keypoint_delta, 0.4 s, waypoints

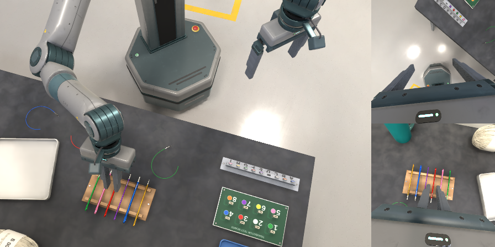R -212 853 132, -11 91 -40, -96 1 27, 20. L 229 681 431, 0 100 0, -88 0 -48, 128. Camera 1775, 0 94 35, 100 0 0

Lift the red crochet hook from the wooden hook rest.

R502505499497500498497500498 L500500500500500500500500500
